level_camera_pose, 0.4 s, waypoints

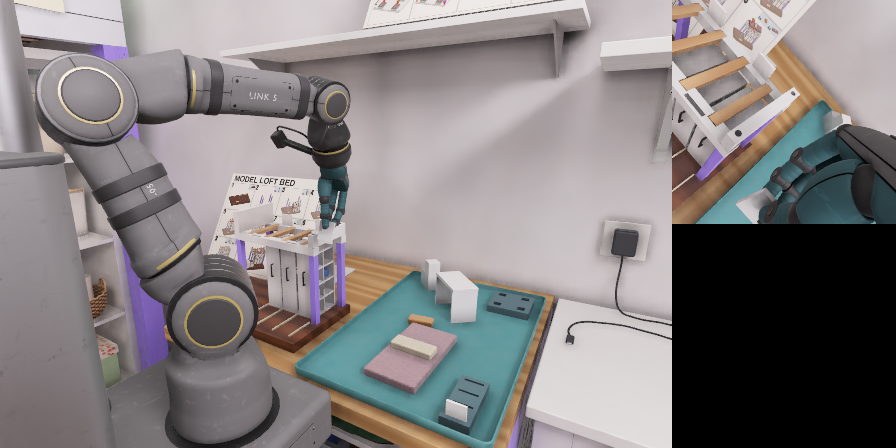R -19 184 705, -19 96 -19, 43 26 86, 1, tips 12 33 105, 20 47 105, 5 46 105. Base. Camera 438, 0 26 97, 100 2 0
R495546426481596481543526586001t500500500i500500500m500500500 B500500500

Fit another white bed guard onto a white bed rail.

R463546456490599500552505585000t500505498i500498499m500497499
